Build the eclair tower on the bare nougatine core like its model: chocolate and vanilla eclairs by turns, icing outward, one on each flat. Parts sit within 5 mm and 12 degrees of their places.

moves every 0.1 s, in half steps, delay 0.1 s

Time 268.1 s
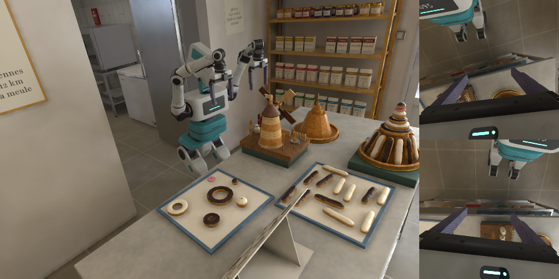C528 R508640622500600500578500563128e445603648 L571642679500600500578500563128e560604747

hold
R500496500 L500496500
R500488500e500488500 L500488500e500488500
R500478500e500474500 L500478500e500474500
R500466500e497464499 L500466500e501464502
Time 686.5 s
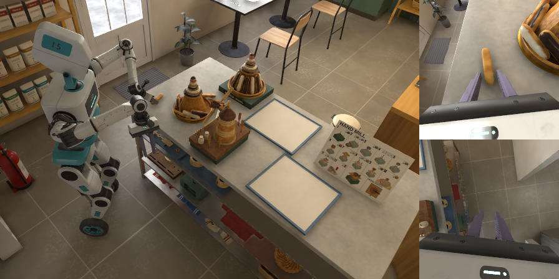C546 R443788499513597477412500452032e369741483 L426861683532582547583500444045e377775716

L519504528468498521500
L519504528467498519500
L517504525471496517500
L512504514483498511500
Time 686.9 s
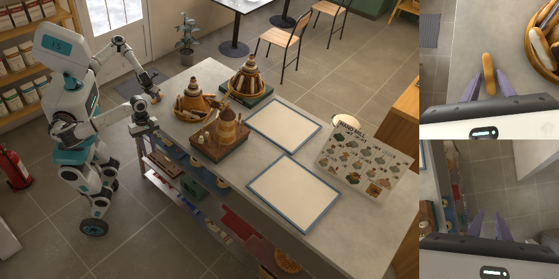C546 R443788499513597477412500452032e369741483 L430862689517595527584500446045e367776723

L508502503
L509498495
L510494493500500500500
L508492494
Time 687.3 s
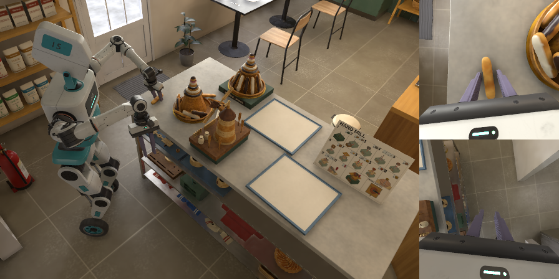C546 R443788499513597477412500452032e369741483 L432862690514597522584500446045e368776722

L509492495
L507492496
L507494496
L509494495
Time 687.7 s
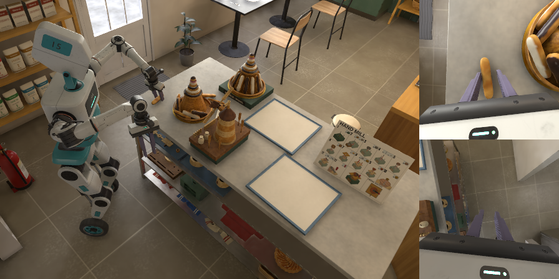C546 R443788499513597477412500452032e369741483 L433860688514597522584500446045e370775721

L508492494
L508492494
L511494495
L511494495
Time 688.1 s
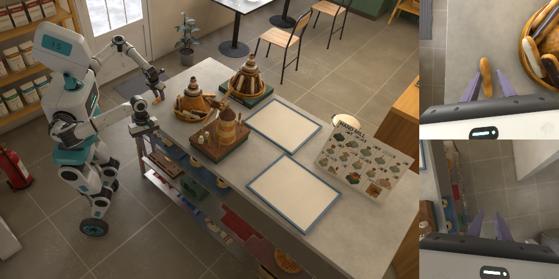C546 R443788499513597477412500452032e369741483 L435858687514597522584500447046e371775720

L510494493
L512494492
L512494492
L512496492
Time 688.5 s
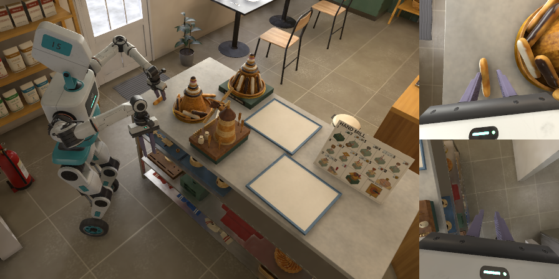C546 R443788500513597477412500452032e369741483 L438857686514597522585500447045e374774719

L512498494
L514500493
L513502491
L513502491
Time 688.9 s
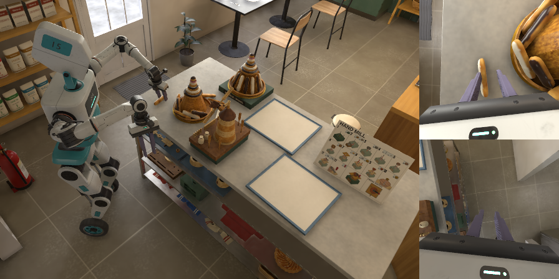C546 R443788499513597477412500452032e369741483 L441857684514597522584500446045e377773717

L512502492e512492489
L509496495
L502488499
L498478501
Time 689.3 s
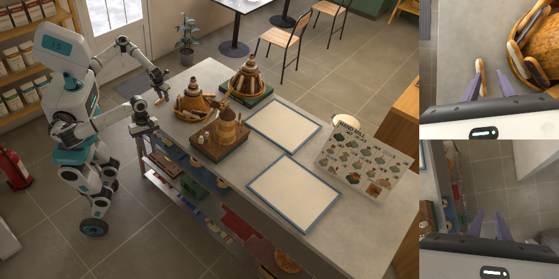C546 R443788499513597477412500452032e369741483 L443856683514597522584500447045e378772715

L497472504
L497472504
L498476501
L498486501
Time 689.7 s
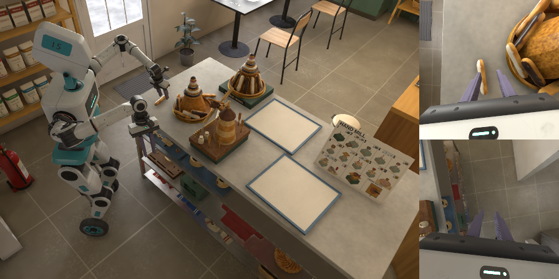C546 R443788500513597477412500452032e369741483 L442851683514597522585500447045e376771716

hold
L500500500
hold
hold
L484512513500502500500
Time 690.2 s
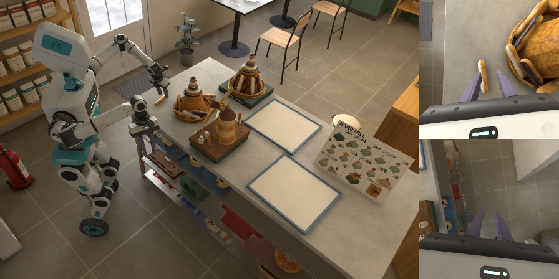C546 R443788499513597477412500452032e369741483 L442849683514597522584500446045e376770716

L469526523
L476538519
L490544507
L500542500
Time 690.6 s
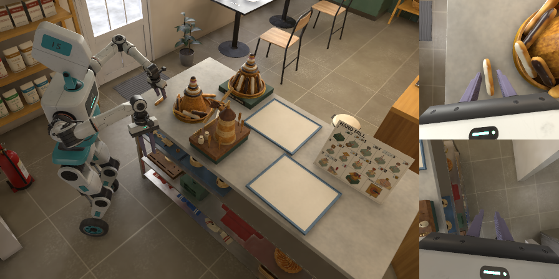C546 R443788500513597477412500452032e369741483 L438857687514597522584500446045e373774719

L504534498
L504522498
L504512495
L508502494
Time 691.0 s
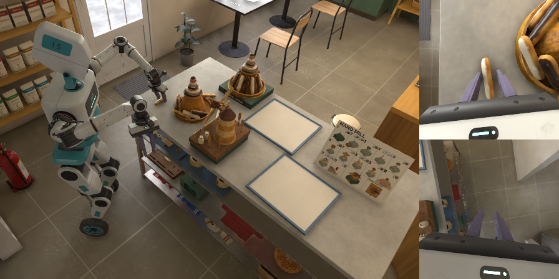C546 R443788500513597477412500452032e369741483 L438862686514597522584500446045e374776718

L511494495
L509492495
L508492494
L506492495
